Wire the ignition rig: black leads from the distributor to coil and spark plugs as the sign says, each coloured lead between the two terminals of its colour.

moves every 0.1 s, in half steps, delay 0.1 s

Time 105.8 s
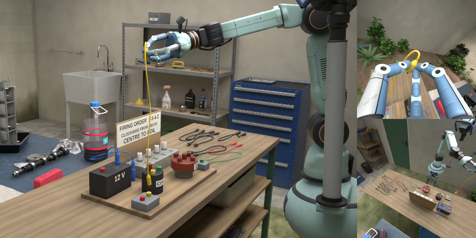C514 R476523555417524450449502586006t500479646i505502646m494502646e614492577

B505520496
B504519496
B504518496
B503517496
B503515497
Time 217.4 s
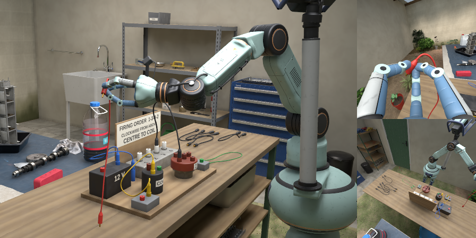C514 R450552533402502518515562577006t500478646i505502647m495502647e573511569

R488602541531498486500
R482592565529500487500
R479578579527504487500
R477568590524506489500
R475560591522506491500
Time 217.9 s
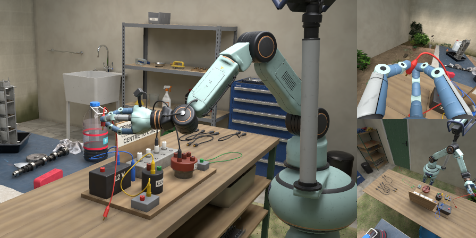C514 R446577548402509520522536591006t500478646i505502647m495502647e564517571

R477554595521508492500
R474554600518508491500
R475554596518508491500
R475562596518508491500
R476570587516506492500
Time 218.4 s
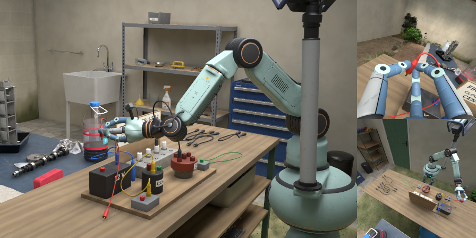C514 R439593575405513529531517594006t500478646i505502647m495502647e556522579

R480570574515506490500
R489546545
R499514513
hold
R500498500
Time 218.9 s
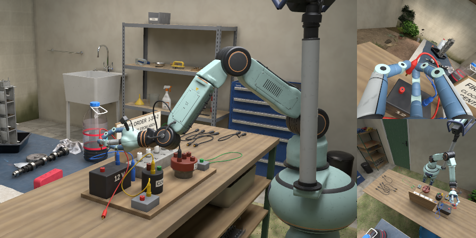C514 R436605588407515533534507594006t500478646i505502647m495502647e548530584

hold
R498520507503500497500
R498550516508500493500
R498562516507500491500
R498556507503500492500
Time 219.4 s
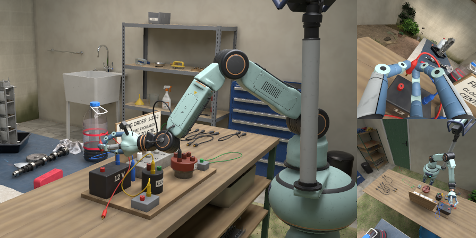C514 R435612590407517534535503594006t500478646i505502647m495502647e546533585

R500536500
R500514500
hold
hold
hold
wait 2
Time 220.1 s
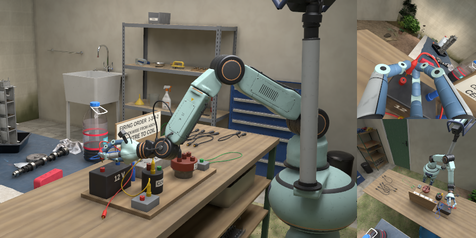C514 R435618591408519534535501594006t500478646i505502647m495502647e543537584

R501512502501500497500
R501522502
R501522502
R501518502
hold
